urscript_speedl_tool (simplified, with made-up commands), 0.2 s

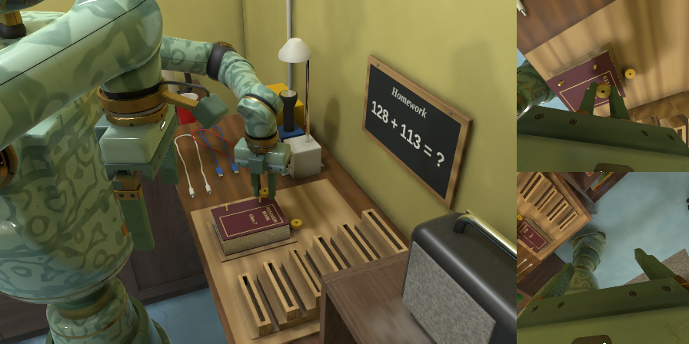R -136 341 440, 0 100 0, -9 0 -100, 110. L -18 630 842, 0 100 0, 94 0 -33, 23. Base. Camera 738, -3 56 83, 100 5 0

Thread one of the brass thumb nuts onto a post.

right: speedl(in_tool([0.000, 0.000, 0.000, 0.00, 0.00, 0.00]), a=5)
right: rq_move(0)
left: speedl(in_tool([0.047, -0.049, 0.001, 0.01, 0.01, -1.62]), a=5)
left: rq_move(214)
set_base([0.000, 0.000, 0.00])
